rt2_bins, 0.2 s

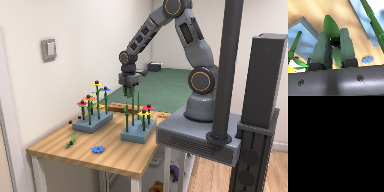R 449 -1 163, 0 0 -100, -99 16 0, 16. Base. Camera -246 964 544, 50 -81 -31, -85 -53 1

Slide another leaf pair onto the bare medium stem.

0 108 127 155 127 128 105 214 128 128 128
